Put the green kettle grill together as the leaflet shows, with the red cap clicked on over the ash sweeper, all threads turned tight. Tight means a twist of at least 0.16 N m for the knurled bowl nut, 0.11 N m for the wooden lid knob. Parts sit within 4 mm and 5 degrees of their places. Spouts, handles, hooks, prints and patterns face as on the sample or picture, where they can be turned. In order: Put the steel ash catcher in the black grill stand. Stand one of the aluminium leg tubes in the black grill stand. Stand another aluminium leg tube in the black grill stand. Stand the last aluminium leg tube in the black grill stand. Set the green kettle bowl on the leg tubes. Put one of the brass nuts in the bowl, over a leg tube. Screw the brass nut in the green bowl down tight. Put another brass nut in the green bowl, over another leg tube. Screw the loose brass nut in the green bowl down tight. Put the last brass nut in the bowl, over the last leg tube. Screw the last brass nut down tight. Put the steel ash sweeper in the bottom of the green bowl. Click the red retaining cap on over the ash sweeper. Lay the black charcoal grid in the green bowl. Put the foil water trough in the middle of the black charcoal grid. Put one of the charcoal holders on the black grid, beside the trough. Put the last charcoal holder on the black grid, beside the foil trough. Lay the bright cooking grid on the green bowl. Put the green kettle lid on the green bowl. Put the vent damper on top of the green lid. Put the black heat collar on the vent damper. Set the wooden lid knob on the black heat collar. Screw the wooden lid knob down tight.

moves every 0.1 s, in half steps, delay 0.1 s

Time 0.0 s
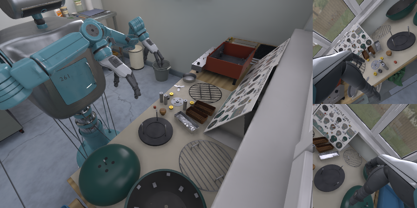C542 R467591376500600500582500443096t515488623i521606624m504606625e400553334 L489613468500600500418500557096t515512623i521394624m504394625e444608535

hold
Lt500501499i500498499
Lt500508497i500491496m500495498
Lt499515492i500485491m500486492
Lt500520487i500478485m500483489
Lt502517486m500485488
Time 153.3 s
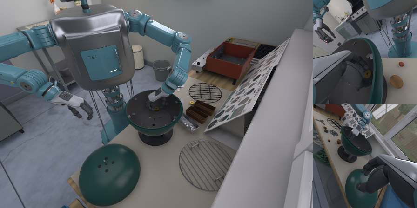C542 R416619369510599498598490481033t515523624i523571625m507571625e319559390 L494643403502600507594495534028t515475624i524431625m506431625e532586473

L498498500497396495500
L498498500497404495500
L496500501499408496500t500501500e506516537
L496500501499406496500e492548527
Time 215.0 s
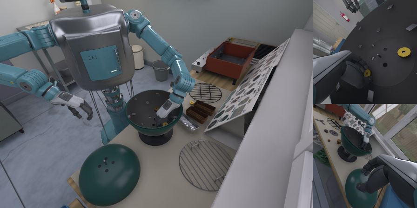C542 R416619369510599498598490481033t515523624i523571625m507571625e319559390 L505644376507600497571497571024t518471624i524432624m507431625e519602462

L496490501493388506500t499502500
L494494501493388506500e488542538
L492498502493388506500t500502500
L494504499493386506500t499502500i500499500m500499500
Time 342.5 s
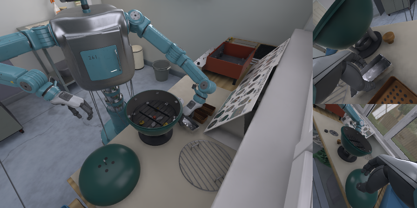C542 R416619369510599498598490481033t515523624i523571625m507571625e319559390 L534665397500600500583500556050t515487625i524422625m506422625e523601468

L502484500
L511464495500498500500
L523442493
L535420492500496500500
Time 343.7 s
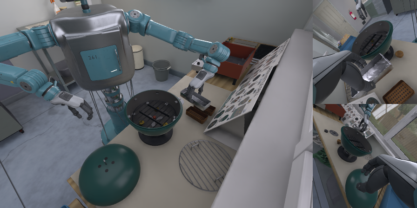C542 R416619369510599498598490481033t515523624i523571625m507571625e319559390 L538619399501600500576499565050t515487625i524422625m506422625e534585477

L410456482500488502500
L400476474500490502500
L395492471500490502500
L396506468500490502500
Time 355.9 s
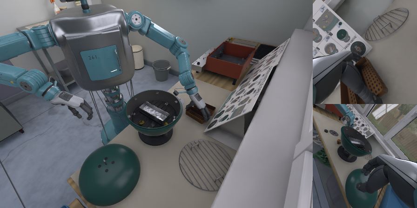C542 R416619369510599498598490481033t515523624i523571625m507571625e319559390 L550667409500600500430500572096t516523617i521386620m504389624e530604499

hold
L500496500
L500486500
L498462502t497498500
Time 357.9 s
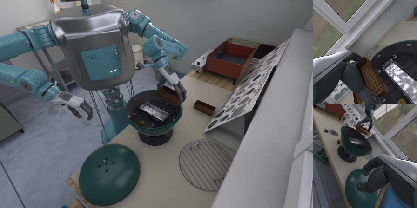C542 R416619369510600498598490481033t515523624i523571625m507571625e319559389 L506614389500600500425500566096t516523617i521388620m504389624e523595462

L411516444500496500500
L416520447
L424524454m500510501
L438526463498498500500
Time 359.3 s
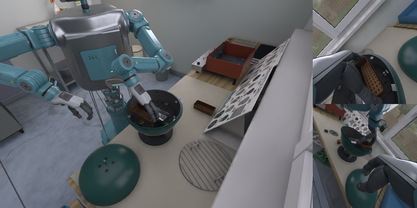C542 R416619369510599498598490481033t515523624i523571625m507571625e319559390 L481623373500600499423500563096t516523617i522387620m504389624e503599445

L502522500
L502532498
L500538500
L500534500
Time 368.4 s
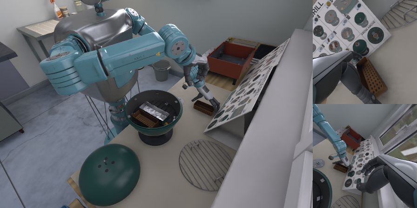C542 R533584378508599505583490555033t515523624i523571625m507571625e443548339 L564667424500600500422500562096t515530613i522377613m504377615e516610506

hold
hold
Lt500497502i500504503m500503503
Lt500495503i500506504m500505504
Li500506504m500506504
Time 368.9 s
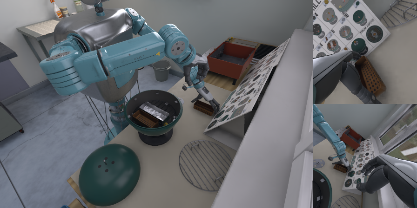C542 R533584378508599505583490555033t515523624i523571625m507571625e443548339 L564667424500600500422500562096t515529614i522379615m504378616e515610505

Li500502501m500506504
Lt500498501m500506503
Lt500504497i500499499m500505503
Lt500503498i499500500m500501500
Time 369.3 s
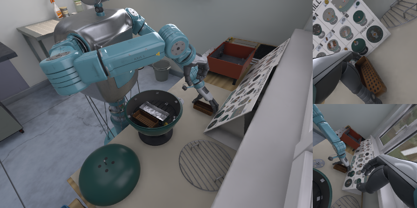C542 R533584378508599505583490555033t515523624i523571625m507571625e443548339 L564667424500600500422500562096t515525616i522382617m504384620e516610506

Lt500497501i499503501m500501500
Lt500491504i500505502m500502500
Lt500490505i500506503m500503501
Lm500504501
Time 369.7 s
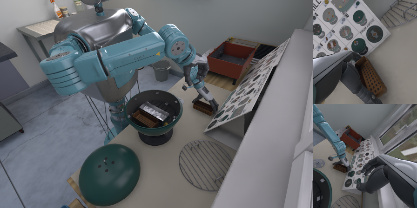C542 R533584378508599505583490555033t515523624i523571625m507571625e443548339 L564667424500600500422500562096t515523616i521385617m504386621e516610506

Li500505503m500505502
Lt500495502i500506503m500506502
Lt500494502i500507503m500506502
hold
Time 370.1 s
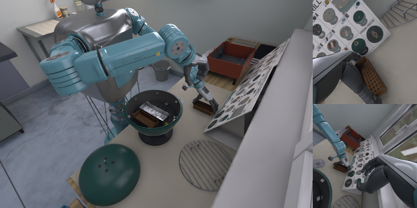C542 R533584378508599505583490555033t515523624i523571625m507571625e443548339 L564667424500600500422501562096t515522617i521385619m504387621e516610506

L498502500502500502500
hold
hold
L500494500
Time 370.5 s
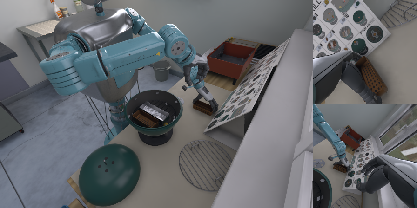C542 R533584378508599505583490555033t515523624i523571625m507571625e443548339 L564667424500600500422500562096t516520618i521385618m504387622e516610505

L498484500
L489462496t498497501i500507503m500506501
L478440493e513484511
L462422488e515480511
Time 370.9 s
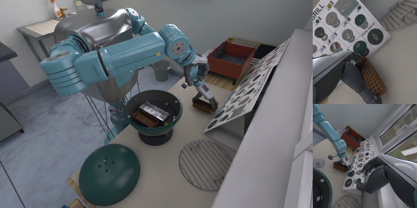C542 R533585378508599506583490555033t515523624i523571625m507571625e443548339 L562660423500600500422500562096t515521618i521385619m504387622e517609507

L449412485e513480505
L440408479e511482495
L435408478e511480487
L431408477500502500500
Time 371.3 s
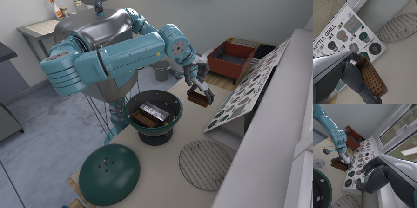C542 R533585378508599506583490555033t515523624i523571625m507571625e443548339 L552644420500600500422500562096t515521618i521386619m504387622e519606507

L429410477
L429412475
L426414474
L421424469e509460449
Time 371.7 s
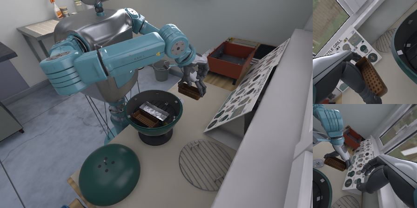C542 R533585378508599505583490555033t515523624i523571625m507571625e443548339 L535623415500600500422500563096t515521618i521386619m504387622e521600499

L416436464e515440447
L413454458500502502500t499497501m501507502e514430444
Re498494502 L409470453e505428441
L412490454e492448438
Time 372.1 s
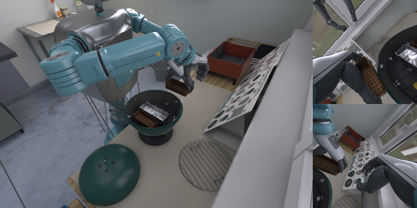C542 R533585378508600505583490555033t515523624i523571625m507571625e442547339 L517613406500600500423500563096t515521618i521386619m505388622e523587487

L418508457e483466442
L435528468e484482456
L456536477e487486472
R500500500 L475538487e495490487
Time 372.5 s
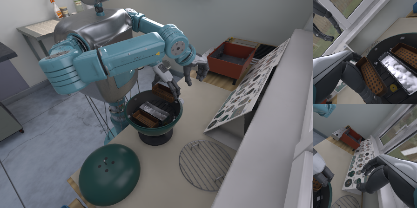C542 R533585378508599505583490555033t515523624i523571625m507571625e442547339 L503618399500600501423499563096t515521618i521386619m505388622e520582478

L489530496e499496496
L496520501
L500508500
hold
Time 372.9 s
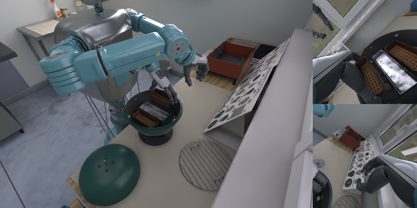C542 R533585378508599505583490555033t515523624i523571625m507571625e442547339 L501623399500600500423499563096t515521618i521386619m505388622e520582478

hold
L500500500
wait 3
L500504500
L500510502500500498500
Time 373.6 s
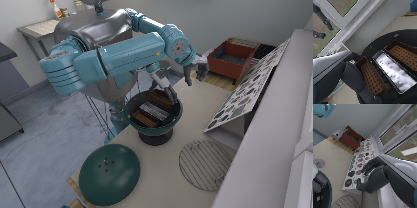C542 R533584378508599505583490555033t515523624i523571625m507571625e442547339 L501623399499600500423499563096t515521618i521386619m505388622e520582478

L500522502
L498532502500500498500
L498538500t500496501i499507502m500506501
L498536500
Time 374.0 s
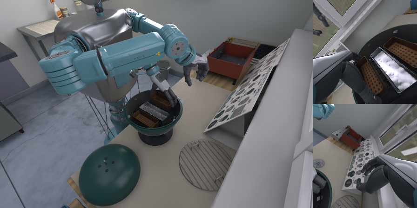C542 R533584378508599505583490555033t515523624i523571625m507571625e442547339 L501628399501600500423501563096t515521618i521386619m505388622e519584478

L500528498
L498522498
L498514498
L498510498t500498501i499505502m500505501
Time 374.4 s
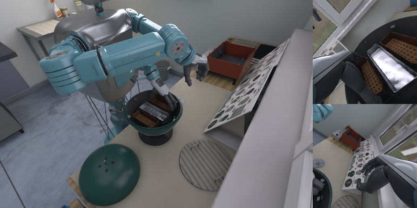C542 R533584378508599505583490555033t515523624i523571625m507571625e442547339 L501634399501600500423501563096t516520618i521386619m505388622e518588479

Lt499499501i500502501m500502501
Lt499500500i500499500m500499500
L500500500t501501499i500499499m500499499
Lt505502498i500498498m500498498
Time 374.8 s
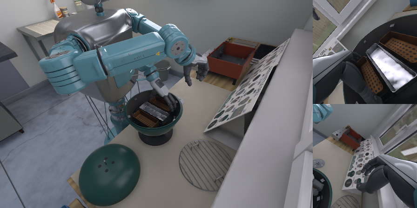C542 R533584378508599505583490555033t515523624i523571625m507571625e442547339 L501634399501600500423501563096t516522618i521384618m505386622e518588478

Lt505503498i500498498m500498498
Lt501505497i500495496m500494495
Lt495504497i500495496m500493495
Lt494502498i500497498m500495496
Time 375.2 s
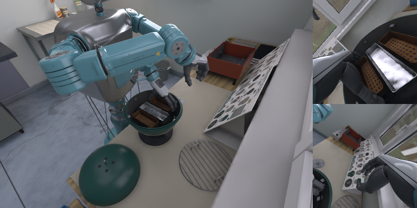C542 R533584378508599505583490555033t515523624i523571625m507571625e442547339 L501634399501600500423501563096t520526615i521381615m505382618e518588478

Lt497500500i500500501
hold
Li500500501
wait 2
R504498491500506502500 L500492500
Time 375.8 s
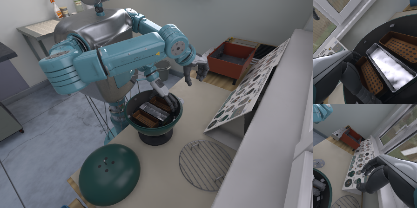C542 R533584378508599505583490555033t515523624i523571625m507571625e442547339 L501634399501600500423501563096t515527614i521379615m505379615e518588478

R509498477502512502500 L500482500
R516496462507524503500 L503464495498504498500
R521494450509536504500 L506448488496508499500e511468502
R524492443509542504500 L517436478490514500500e516462509
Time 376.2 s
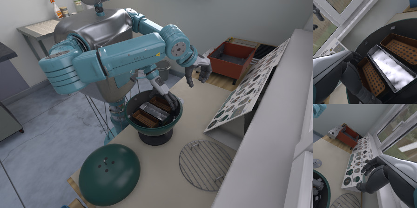C542 R535584372507599508589490544033t515523624i523571625m507571625e442546339 L501629398501600499424502565096t515527614i521379615m505379615e519585478

R522494446509540504500 L528432469486522501500
R518496453509532502500 L541436462482528500500
R516496463506524501500 L546444457480528501500
R509498477504516501500 L544458461484524502500
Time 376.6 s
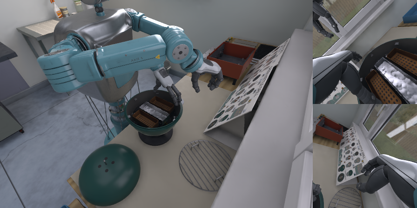C542 R539583363507599512597490521033t515523624i523571625m507571625e442546339 L506617392500599490434508574096t515527614i521379615m505379615e522580481

R504498491 L536470469488518503500
R501500496500502500500 L525482482492510502500
L512490491494504501500
R500500500 L505496497498502500500
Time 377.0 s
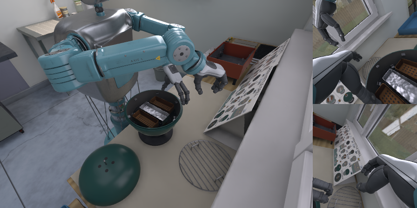C542 R540582360508599514599490514033t515523624i523571625m507571625e442546340 L514610385497598481444514582096t515527614i521379615m505379615e524578483

hold
hold
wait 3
L498502500
hold
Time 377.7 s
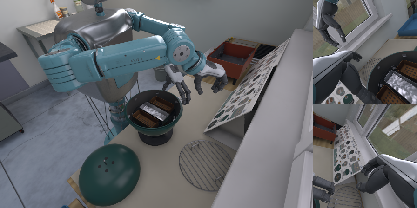C542 R540582360508599513599490514033t515523624i523571625m507571625e442545340 L514610385496598481445514582096t515527614i521379615m505379615e524578484

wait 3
L500498500
R500498500e500498500 Le504498499
Re500502500 Le506502499
Re500508500 Le507508496
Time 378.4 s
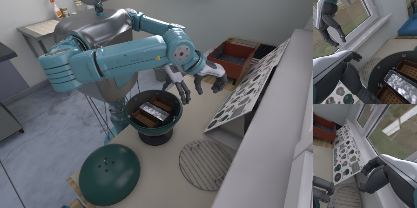C542 R540582360508599513599490514033t515523624i523571625m507571625e442546340 L514610385496598480445514582096t515527614i521379615m505379615e524578484

Re502512498 Le507510496
Re502516498 Le507512494
Re502516498 Le509514494
R500498500e503520497 L498498500e511516493
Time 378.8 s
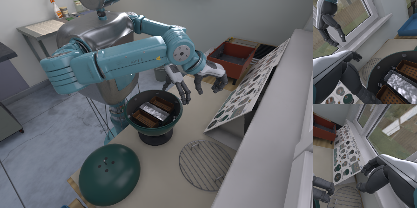C542 R540582360508599513599490514033t515523624i523571625m507571625e443549339 L514610385496598481445514582096t515527614i521379615m505379615e526581483

Re503522497 L500498500e510518491
Re503522497 Le510518491
Re504522499 Le510518490
Re506524499 Le512518489
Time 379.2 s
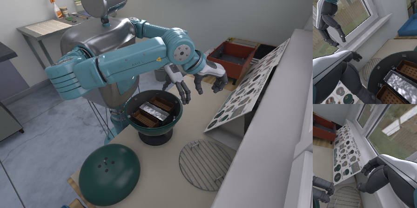C542 R540582360508599513599490514033t515523624i523571625m507571625e444553339 L514610385496598481445514582096t515527614i521379615m505379615e528585481

Re506526499 Le512520489
Re508526498 Le512520489
Re508526498 Le511518487
R498498500e508526498 Le511520487
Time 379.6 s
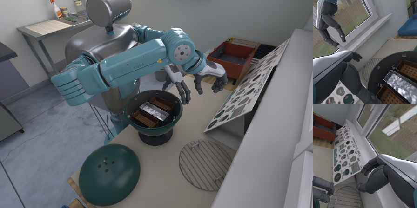C542 R541582360508599513599490514033t515523624i523571625m507571625e445559339 L514610385496598481445514582096t515527614i521379615m505379615e530589478

Re508526498 Le511520487
Re510526500 Le511520485
Re512528499 Le511520485
Re512528499 Le509520486
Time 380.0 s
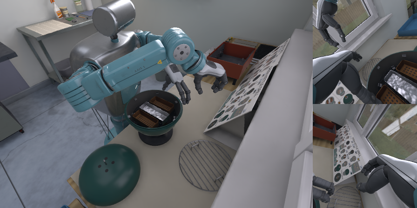C542 R540582360508599513599490514033t515523624i523571625m507571625e447563339 L514609385496598480445514582096t515527614i521379615m505379615e532592476

Re511524502 Le509518486
R500500500e511524502 Le509518486
Re513526501 Le509518486
Re513524503 Le509516486
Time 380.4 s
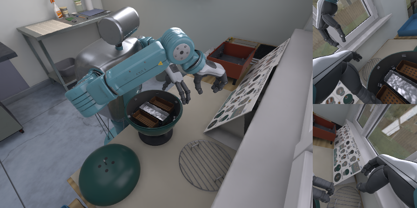C542 R540582360508599513599490514033t515523624i523571625m507571625e450570339 L514610385496598481445514582096t515527614i521379615m505379615e535597472

Re513526503 Le509518486
R500502500e513526503 Le507518486
Re511520504 L500502500e506514488
Re509514502 Le504512491
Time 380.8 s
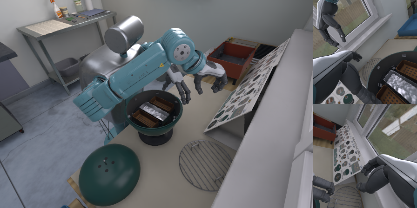C542 R540582360508599513599490514033t515523624i523571625m507571625e453575339 L514610385496598481445514582096t515527614i521379615m505379615e536601470

Re509512502 Le503510493
R502502500e506510501 Le503508495
Re504510501 Le503506495
hold
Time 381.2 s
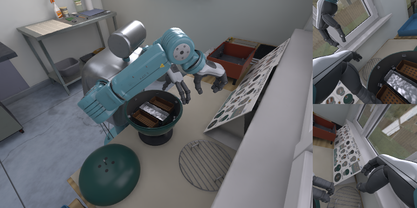C542 R541582360508599513599490514033t515523624i523571625m507571625e454577340 L514609385496598480445514582096t515527614i521379615m505379615e537602468

hold
L500502500
hold
hold
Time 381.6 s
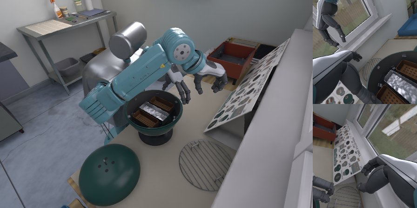C542 R540582360508599513599490514033t515523624i523571625m507571625e454577340 L514610385497598481445514582096t515527614i521379615m505379615e537602468

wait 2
Li500501501
Lt500497502i501504503m500502502
Lt502493505i502510507m501507505
Lt501488507i503512508m501512508
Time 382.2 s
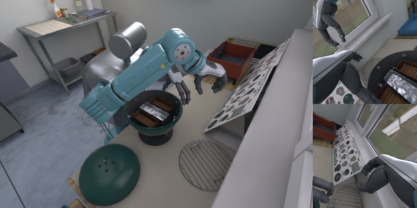C542 R541582360508599513599490514033t515523624i523571625m507571625e454577340 L514610385496598481445514582096t516524616i522383618m505381617e537602468

Lt501488507i502511506m502513508
Lt501492504m501509505
Lt501496502
Lt499498501i500501501
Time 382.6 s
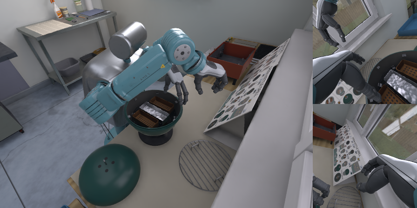C542 R541582360508599513599490514033t515523624i523571625m507571625e454577340 L514610385496598481445514582096t517513623i524394624m506393625e537602468

hold
hold
R501512494500504500500 L509502496498502500500t499497501i500505501m500502500
R501526485502506500500 L521504493498504500500t499492501i500511501m500508500e510500516
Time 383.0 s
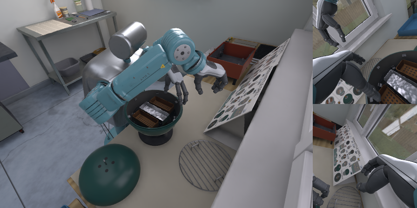C542 R541583359508599513599490513033t515523624i523571625m507571625e454577340 L515610384496598480445515582096t516512623i524395624m506394625e537603468

R504552470504512501500 L541508489494508501500t499487501i500515501m500512500e517498529
R507572457506520501500 L558510483492512502500t500489500i500513500m500512500
R507588449508528500500 L569518478488518503500t500489500i500512500m500512500
R508596443508532500500 L570526474486522503500t500488500i500512500m500512500
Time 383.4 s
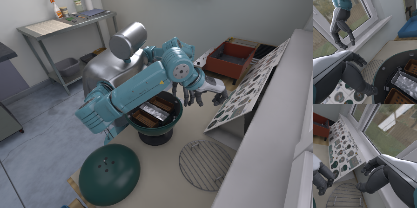C542 R542597352510598516599490499033t515523624i523571625m507571625e449585333 L525612381493597476452518586073t515498624i524412625m506408625e540606473

R508600443510536500500e464542469 L566538473484524504500t500487500i500512500m500512500
R508598443510538498500e468536475 L557550473485526506500t500488500i500512500m500512500
R508598443509538496500e468534478 L545560471485528507500t500489500i500505500m500512500
R508600445509538496500e479540480 L532566468483528508500t500491500i500505500m500506500
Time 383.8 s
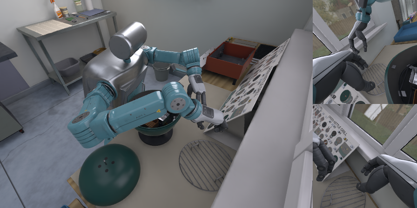C542 R543615341515597519596490475033t515523624i523571625m507571625e444591329 L536620376485594469466525591046t515485624i524426625m506421625e543615476

R511600450509538496500e486536485 L521570466485526506500t500498500m500505500
R515596456509536496500 L514570464487524505500t500497500m500503500
R520592463507532496500 L508566463489522507500m500502500
R526588469507528496500 L504562462489520507500t500493499i500503499m500503499e480532474
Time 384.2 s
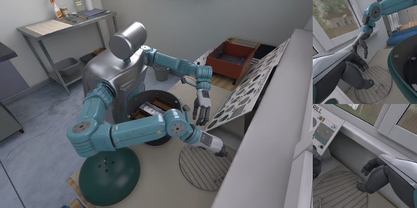C542 R547637330524595521585490448033t515523624i523571625m507571625e442600325 L540636367473589463483534593035t515479624i524429625m506428625e540630472

R532576478505524497500 L502556463491518506500t500499500i500501500m500501500e482516473
R531562485503518497500 L501550467493514504500e484506473
R526544490502512498500 L498544472495512503500e484502475
R517526492500508498500 L497534478497508503500t500501500i500499500e487500478
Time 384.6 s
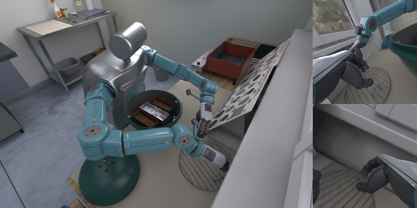C542 R553650327528594520577491437033t515523624i523571625m507571625e446604325 L540646361466586462491538592032t515477624i524430625m506429625e537633468

R509512496 L497522486498506500500e491498486
R504506499500502500500 L498512492e496496493
R500500500 Le500496498
L502502500
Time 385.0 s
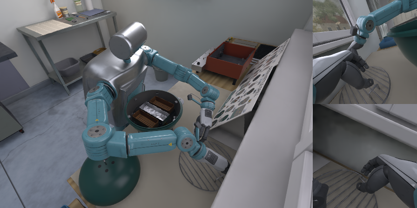C542 R554653326529594520575490435033t515523624i523571625m507571625e449605326 L539650358464585462495539592033t515477624i524429625m506429625e535632465

hold
hold
hold
R502500498 L500510500
R501502496 L500522500498500502500e500506502
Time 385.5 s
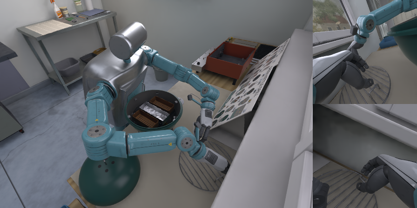C542 R554653326529594520575490435033t515523624i523571625m507571625e449605326 L539650358464585462495539592033t515477624i524429625m506429625e535632465

R505508493 L500538500e501510504
R506510490 L502550502e500516502
R508512488 L502556502500502500500e498516500
R507512486 L502550500e496512499
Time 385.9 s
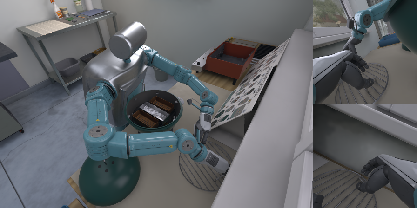C542 R555654324529594520575490435033t515523624i523571625m507571625e450606326 L539660358463584462495539592033t515477624i524429625m506429625e535635465

R507512484 L500538500e496508499
R507512484 L500526500e498504498
R507516486
R508520488 L500504500
